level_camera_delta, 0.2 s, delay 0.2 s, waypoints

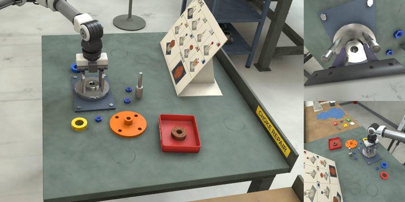R -149 845 1138, 0 100 0, 97 0 22, 54. Base. Camera 896, 6 62 78, 100 -10 0

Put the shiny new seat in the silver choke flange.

R500501500500500500513 B501500500
